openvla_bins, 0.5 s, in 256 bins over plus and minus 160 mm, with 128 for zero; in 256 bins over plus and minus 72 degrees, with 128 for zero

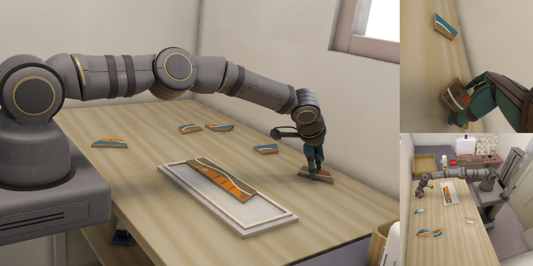R 296 95 1075, 16 96 21, 44 -26 86, 43, tips 13 0 105, 13 76 105, 5 36 62. Base. Camera 431, 8 -94 -33

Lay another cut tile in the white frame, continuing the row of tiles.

128 128 128 128 128 128 63 128 140 128 129 114 127 128 128 126 128 128 128
